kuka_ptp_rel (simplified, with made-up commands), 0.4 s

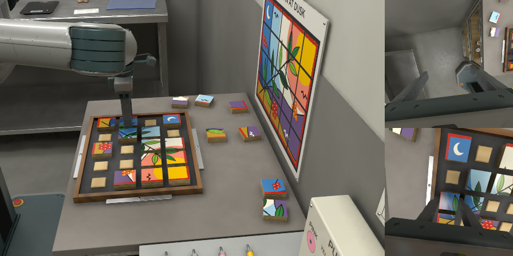R joints 95 30 -111 124 -97 72 -87, 471 -107 25, 0 0 -100, 1 -100 0, 57. L joints 102 56 -72 108 -74 113 -124, 527 343 311, 0 0 -100, 0 -100 0, 128. Torso joints 671. Base. Camera 569 -1169 673, 8 84 -54, 100 -10 0

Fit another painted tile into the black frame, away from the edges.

R: PTP_REL {A1 2.48, A2 -0.17, A3 2.07, A4 -0.48, A5 4.02, A6 1.58, A7 -1.00}
R: GRIP(64.2)
